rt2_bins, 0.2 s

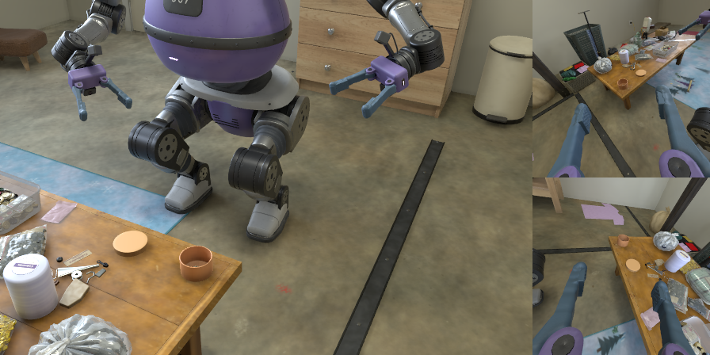R 395 -83 230, 37 81 -46, 91 -42 -1, 100. L 260 483 326, 75 -54 -38, -56 -82 6, 100. Camera 1228 749 753, -76 -36 -54, -44 90 2

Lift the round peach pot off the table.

0 128 128 122 128 128 128 0 128 128 122 128 128 128 0
